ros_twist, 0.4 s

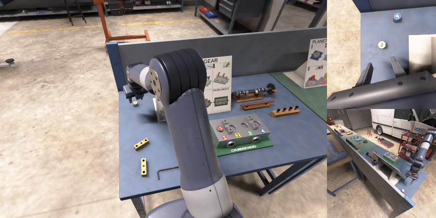R 647 157 111, 36 11 -93, 27 -96 -1, 48. Base. Head -11 46. Camera 20 138 666, 68 -14 -72, -20 -98 0

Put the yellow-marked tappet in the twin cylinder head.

twist: {linear: {x: 0.110, y: 0.042, z: -0.095}, angular: {x: 0.00, y: -0.01, z: -0.02}}
gripper: {position: 0.048}
cmd_vel: {linear: {x: 0.000, y: 0.000}, angular: {z: 0.000}}
head: {pan: 0.00, tilt: 0.00}
